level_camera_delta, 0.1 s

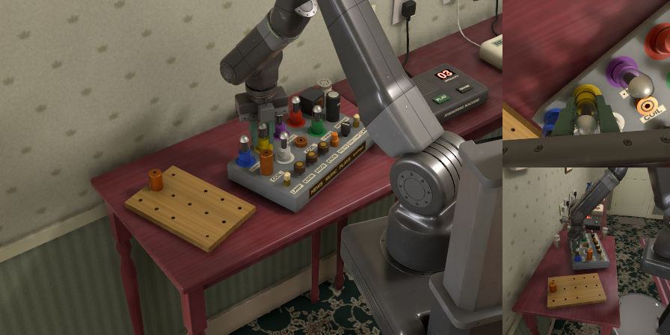R -10 1152 1525, 0 100 0, 96 0 28, 26. Camera 2025, -2 63 78, 100 3 0

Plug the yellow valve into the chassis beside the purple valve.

R501514499500500499492
